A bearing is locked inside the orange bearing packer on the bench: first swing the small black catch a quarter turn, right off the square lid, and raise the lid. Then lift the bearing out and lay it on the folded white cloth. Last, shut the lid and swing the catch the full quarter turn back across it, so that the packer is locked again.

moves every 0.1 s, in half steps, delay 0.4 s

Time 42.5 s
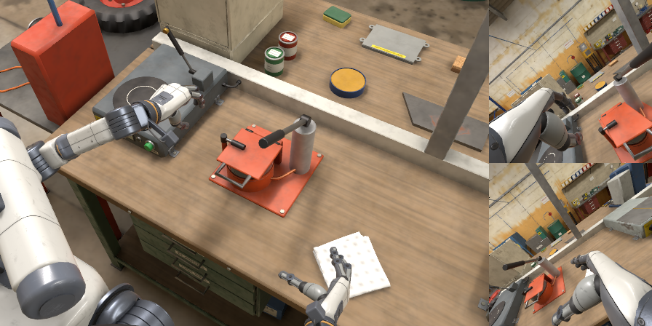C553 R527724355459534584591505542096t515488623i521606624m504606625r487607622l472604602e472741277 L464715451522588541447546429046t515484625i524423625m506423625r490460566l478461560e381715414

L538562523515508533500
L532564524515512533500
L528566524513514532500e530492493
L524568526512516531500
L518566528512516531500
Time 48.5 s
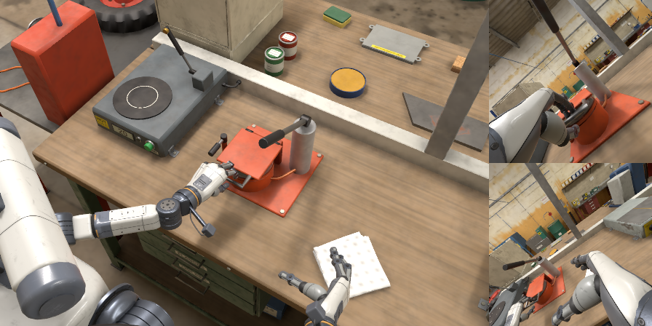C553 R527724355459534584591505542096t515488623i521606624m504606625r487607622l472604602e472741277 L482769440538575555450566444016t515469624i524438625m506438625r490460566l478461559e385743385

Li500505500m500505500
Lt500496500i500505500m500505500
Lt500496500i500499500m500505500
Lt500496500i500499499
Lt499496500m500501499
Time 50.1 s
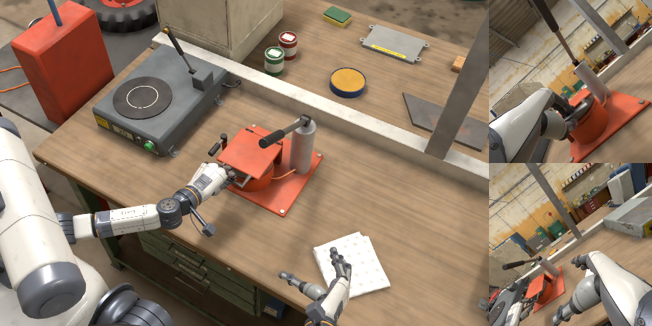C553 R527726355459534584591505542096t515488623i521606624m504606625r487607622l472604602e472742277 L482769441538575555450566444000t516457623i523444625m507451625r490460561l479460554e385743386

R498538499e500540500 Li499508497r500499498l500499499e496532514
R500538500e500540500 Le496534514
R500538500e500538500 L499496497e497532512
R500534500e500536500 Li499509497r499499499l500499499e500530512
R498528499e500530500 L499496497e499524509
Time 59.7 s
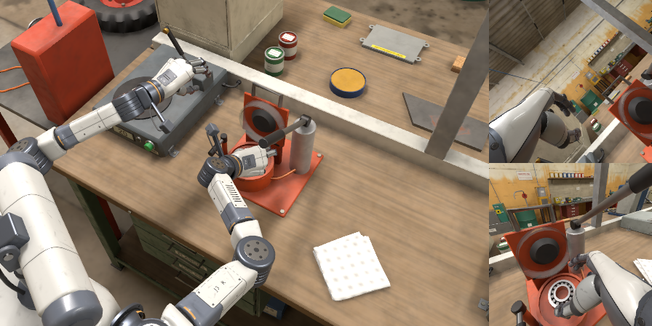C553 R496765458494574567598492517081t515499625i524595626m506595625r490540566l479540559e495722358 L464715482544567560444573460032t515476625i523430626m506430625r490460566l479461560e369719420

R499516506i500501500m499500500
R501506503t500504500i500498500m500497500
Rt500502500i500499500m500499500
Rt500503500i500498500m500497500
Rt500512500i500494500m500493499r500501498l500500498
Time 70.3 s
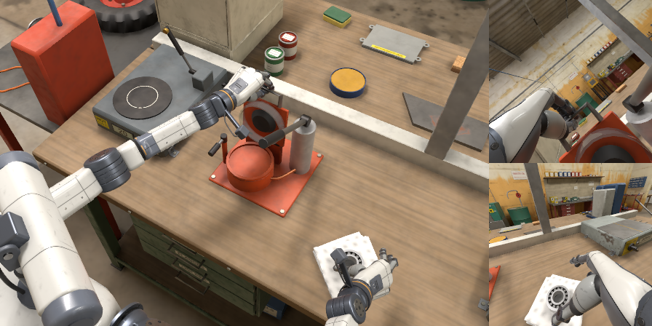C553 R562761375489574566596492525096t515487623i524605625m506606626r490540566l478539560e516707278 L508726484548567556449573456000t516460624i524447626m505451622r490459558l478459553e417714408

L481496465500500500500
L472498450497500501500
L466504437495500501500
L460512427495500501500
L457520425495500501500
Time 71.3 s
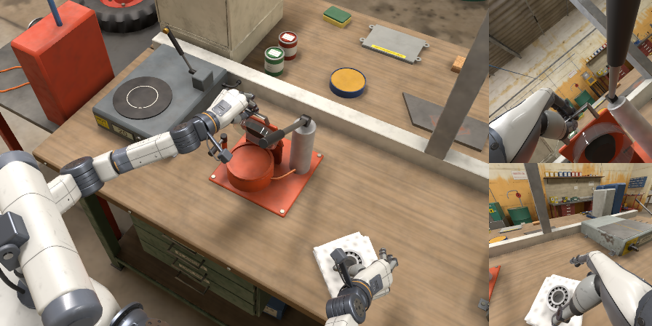C553 R562761375489574566596492525096t515487623i524605625m506606626r490540566l478539560e516707278 L494731462547570554450571451000t515460624i524449625m505451622r490457556l478458551e395731414

L469564444497496505500
L474570451499494506500e478536475
L479574457499494506500
L483572466498496503500
L488564474498498503500
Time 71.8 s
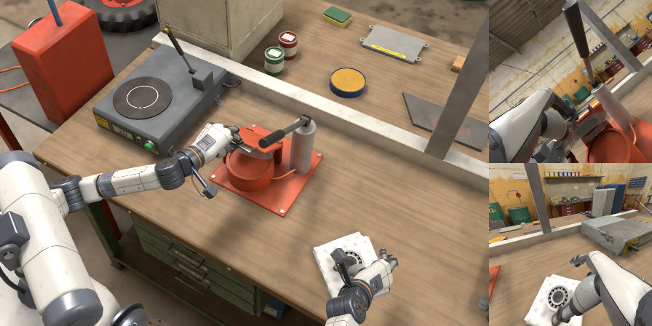C553 R562761375489574566596492525096t515487623i524605625m506606626r490540566l478539560e516707278 L486747447543572554450569448000t516460624i524448625m505451622r490457556l478458551e386744408

L493552481498498503500
L495544485498498503500
L497536486
L497524489
L499516490501500503500
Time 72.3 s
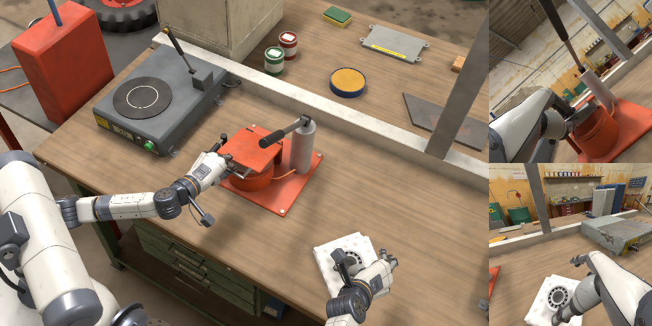C553 R562761375489574566596492525096t515487623i524605625m506606626r490540566l478539560e516707278 L482763442540574555450567445000t516459624i524447626m505451622r490457556l478458551e383751401

L499512490
L498514492
L498514492499500502500
L498512492t500492497i498506498m500501500e499500502
L499506490t500499500i500501500m500501500
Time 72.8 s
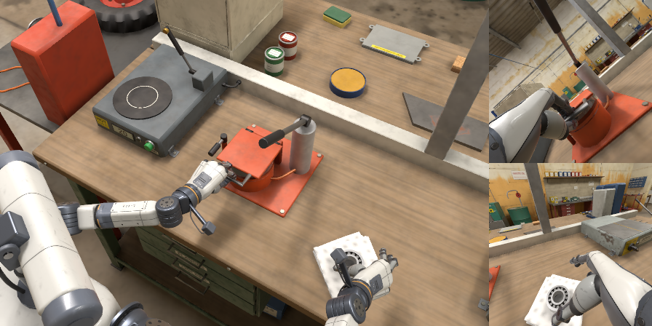C553 R562761375489574566596492525096t515487623i524605625m506606626r490540566l478539560e516707278 L482768441538574555450567445000t516458623i524447626m505451622r490457556l478458551e383753399

Lt500502500i500498500m500498500
L498500492t500504500i500496500m500496500
L498500492t500508500i501489500m500491500r500501501l500501501
L496502495499500502500t500513500i500488499m500486501r500501502
Lt499510500i499490498m501485501r500502506l501502505
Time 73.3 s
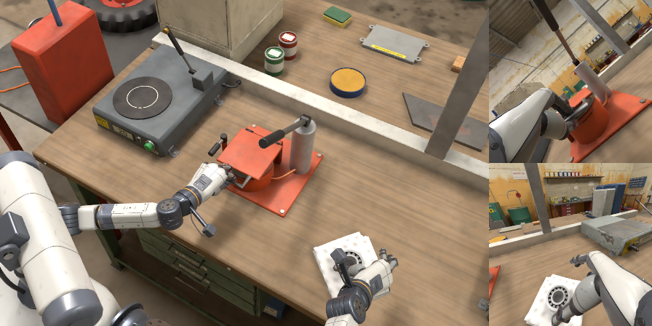C553 R562761375489574566596492525096t515487623i524605625m506606626r490540566l478539560e516707278 L482770441538574555450567444000t516460624i525444627m505450623r490457556l478458551e383753399

Lt499506500i499497499m501490501r500501504l501501504
Li499501500m501498501r500503505
L500502500m500502501r500502503l501501503
Lr500501503
L500504500l501501503
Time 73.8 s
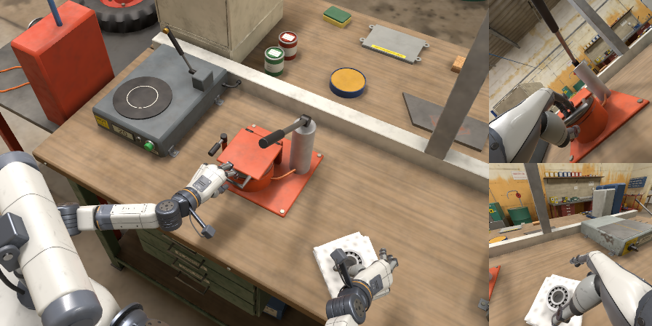C553 R562761375489574566596492525096t515487623i524605625m506606626r490540566l478539560e516707278 L482769440538575555450566444026t515472624i524432625m506431624r490459561l478460555e382753399

L499504502r500499502l500500502
hold
hold
Lr500500501
Lt500503501i500497500m500497500
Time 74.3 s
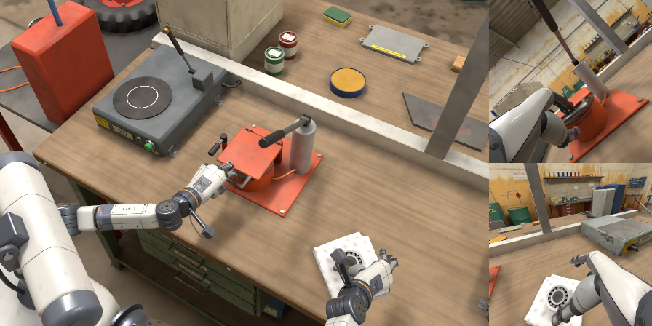C553 R562761375489574566596492525096t515487623i524605625m506606626r490540566l478539560e516707278 L481770440537575555450566444024t515473624i524434625m506433625r490461565l479461559e382754399

L494486494t500507501i500493500m500493500
L483464485t500506500m500494500
L475456499506504506500
L469462528516510517500
L466468552522514521500
L464472563523516523500
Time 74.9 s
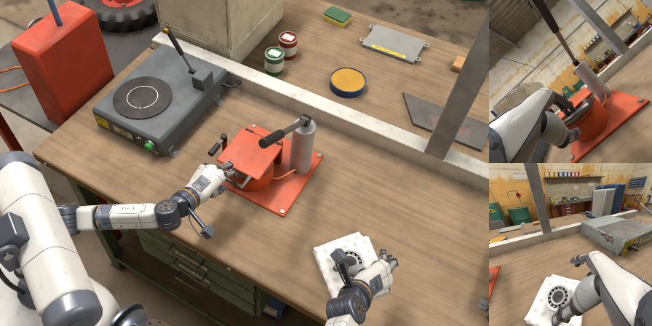C553 R562761375489574566596492525096t515487623i524605625m506606626r490540566l478539560e516707278 L480766439538575555450566444035t515478625i524428625m506428625r490460566l479461559e381753400

L468476565523516523500e459446541
L472480565523516523500
L485492563518512516500
L500506561
L513514552502500501500
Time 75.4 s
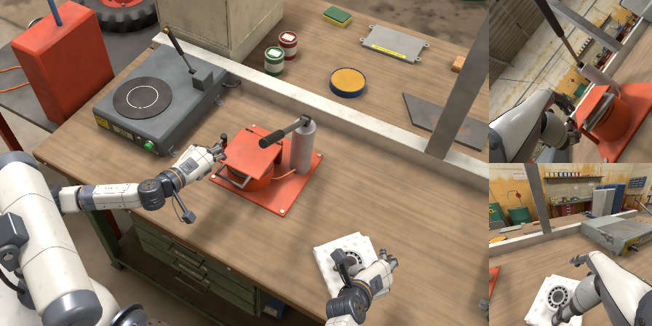C553 R562761375489574566596492525096t515487623i524605625m506606626r490540566l478539560e516707278 L470757453531569565430563466037t515479624i524427625m506427625r490460566l479461559e370743409

L519516542
L525510517500498500500
L531504488500494500500
L537500474500490500500
L544500473500490500500
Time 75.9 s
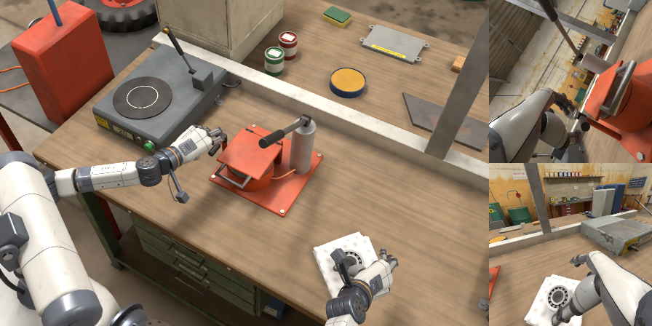C553 R562761375489574566596492525096t515487623i524605625m506606626r490540566l478539560e516707278 L471759466529567568425561472037t515479624i524427625m506427625r490460566l479461559e372738412

L550500484500490500500t503499500e559506492
L551500494501488498500t504498501e565500490
L548500501501488498500t505498501
L542500507500490500500t505497500
L535500512498492499500t505496500
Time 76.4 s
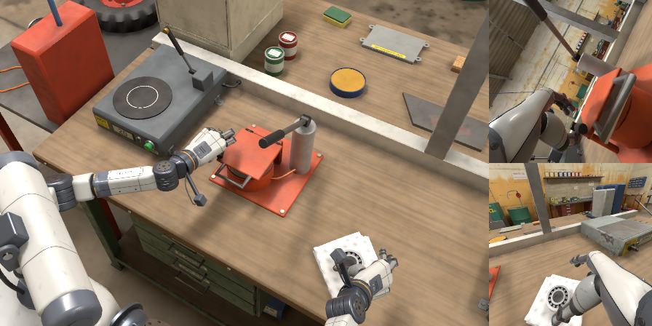C553 R562761375489574566596492525096t515487623i524605625m506606626r490540566l478539560e516708278 L482759463523567571428560466040t512482624i524427625m506427625r490460566l479461559e384741411

L525500513
L518500513501498498500t504496500
L514500511t503495499
L511500509500498500500
hold
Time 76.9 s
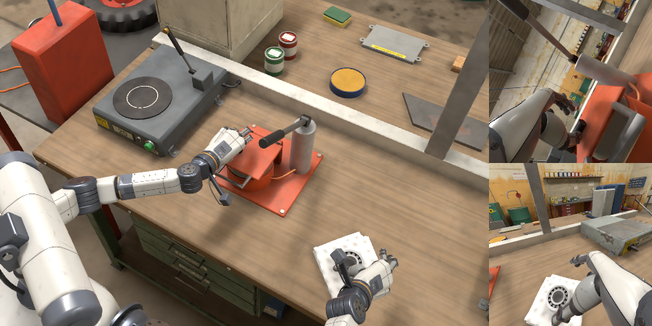C553 R562761375489574566596492525096t515487623i524605625m506606626r490540566l478539560e516707278 L490759466518567572431560460040t515481625i524427625m506427625r490460566l479461559e397739408

Lt503493499
Lt503492499
Lt503491499
L494496491t503490499
L482488475t503493500i500496500m500496500
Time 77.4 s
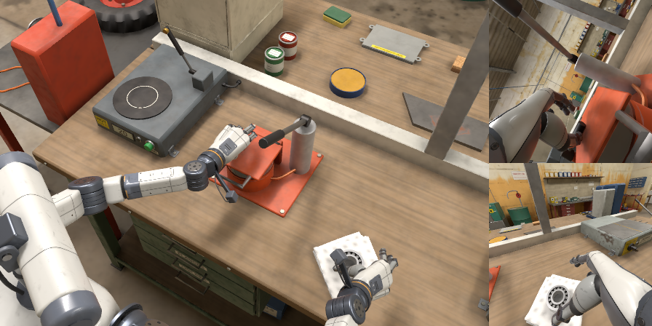C553 R562761375489574566596491525096t515487623i524605625m506606626r490540566l478539560e516707278 L492759467516567572431560459042t515483624i524427625m506427625r490460566l479461559e400739407

L466474460501504498500t501510501i500484500m500484500
L451462449501510498500t498530501i500473500m500475500
L443456447503514499500t498529500i500476500m500472500e421498522
L440454449502518501500t498522498i500486499
L439456451502520501500t499512497i500493498
L439460451503520499500
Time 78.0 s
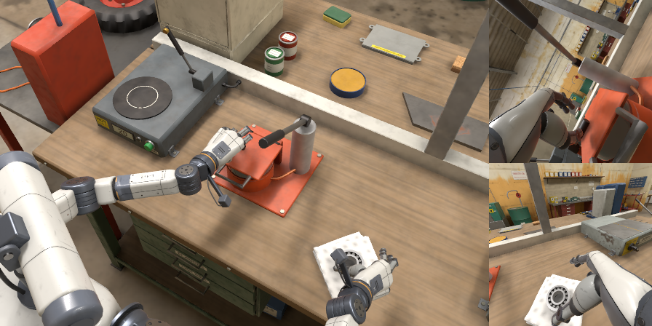C553 R562761375489574566596492525096t515487623i524605625m506606626r490540566l478539560e516707278 L484752458521566572430562464074t517495626i524405626m506407626r490460566l479461559e391741409

L448468459501516498500i500497499
L462478470500510500500t500501500
L480488483499506502500
L493496493
hold
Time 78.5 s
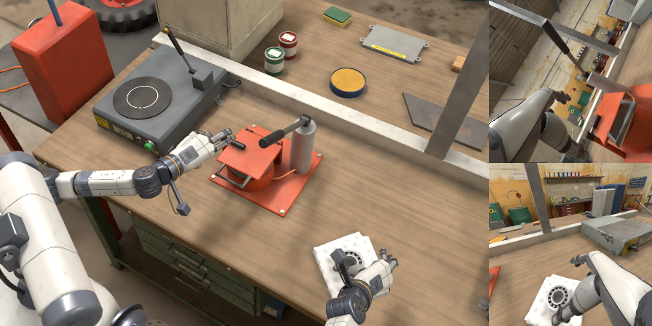C553 R562761375489574566596492525096t515487623i524605625m506606626r490540566l478539560e516708278 L470742445533564569426563477096t515512623i524394624m506394626r490460566l479461559e370738413

hold
hold
hold
hold
L501498503
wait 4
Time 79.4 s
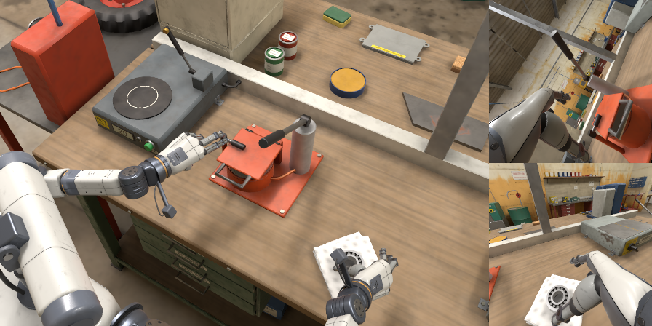C553 R562761375489574566596492525096t515487623i524605625m506606626r490540566l478539560e516708278 L468741443534565568425562478096t515512623i524394624m506394626r490460566l479461559e366736413

hold
hold
hold
hold
hold
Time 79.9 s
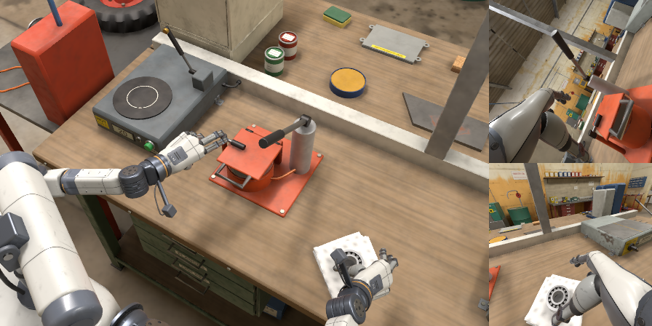C553 R562761375489574566596492525096t515487623i524605625m506606626r490540566l478539560e516708278 L468741444534565568425562478096t515512623i524394624m506394626r490460566l479461559e366736413

hold
hold
hold
hold
hold
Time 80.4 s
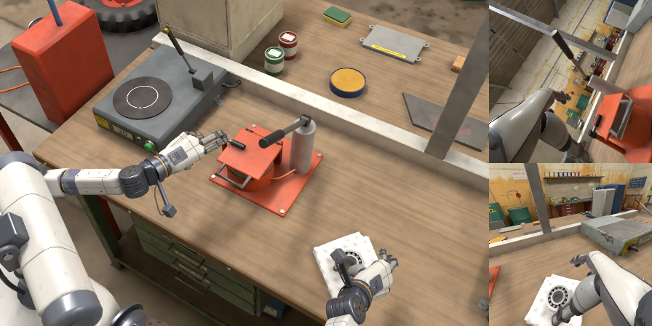C553 R562761375489574566596492525096t515487623i524605625m506606626r490540566l478539560e516708278 L468741444534565568425562478096t515512623i524394624m506394626r490460566l479461559e366736413

done
